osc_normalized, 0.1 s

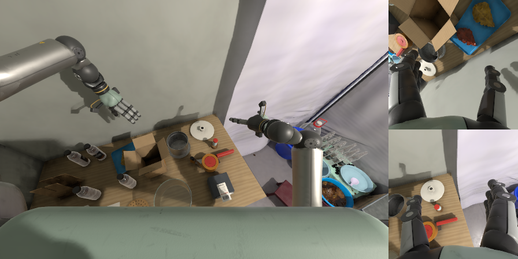R 561 -266 340, 78 12 -61, 14 -99 -1, 126, tips 0 -75 145, 23 74 147, 0 74 147, -23 74 147. L 565 353 353, -8 -22 -97, 38 89 -23, 126, tips 0 76 145, 23 -74 147, 0 -74 147, -23 -74 147. Base. Head 0 54. Camera 128 1 849, 58 0 -82, 0 -100 0

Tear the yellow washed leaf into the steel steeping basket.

[0.000, 0.002, 0.001, 0.000, 0.000, 0.000, -1.00, 0.000, 0.000, 0.000, 0.000, 0.000, 0.000, 0.000, 0.000, 0.000, 0.000, 0.000, 0.000, -0.032, 0.071, -0.072, 0.023, 0.045, 0.209, -1.00, 0.000, 0.000, 0.000, 0.000, 0.000, 0.000, 0.000, 0.000, 0.000, 0.000, 0.000, 0.000, 0.000, 0.000, 0.000, 0.000, 0.000]
